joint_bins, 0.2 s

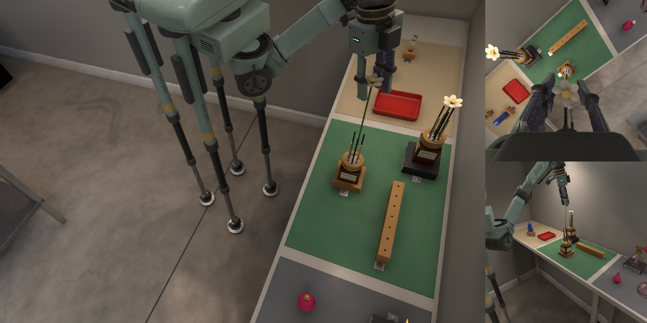R joints -55 121 48 94 59 114 139, 620 -35 361, 20 -5 -98, -31 -95 -1, 38. Torso joints 617. Base. Camera 830 -571 868, -47 36 -81, 73 68 -12

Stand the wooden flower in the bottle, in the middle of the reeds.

122 119 132 147 130 117 123 76 129 128 128 128
